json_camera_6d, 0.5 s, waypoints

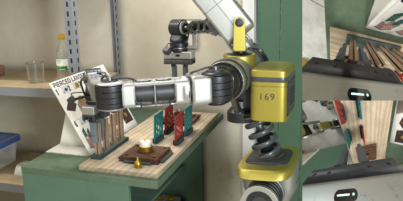R 111 -70 1892, 4 97 23, -93 -5 37, 29. L -182 126 1696, 4 97 23, 37 -23 90, 35. Base. Camera 1440, -4 -97 -23
{"right": {"position": [0.111, -0.070, 1.892], "rotation": [-0.374, 0.228, -0.899, -0.927, -0.046, 0.373], "gripper": 0.029}, "left": {"position": [-0.182, 0.126, 1.696], "rotation": [-0.926, -0.045, 0.374, 0.375, -0.228, 0.899], "gripper": 0.035}, "base": [0.000, 0.000, 0.000]}

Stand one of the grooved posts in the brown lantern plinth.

{"right": {"position": [0.111, -0.069, 1.892], "rotation": [-0.374, 0.227, -0.899, -0.927, -0.046, 0.373], "gripper": 0.029}, "left": {"position": [-0.182, 0.120, 1.695], "rotation": [-0.926, -0.045, 0.374, 0.374, -0.228, 0.899], "gripper": 0.000}, "base": [0.000, 0.000, 0.000]}
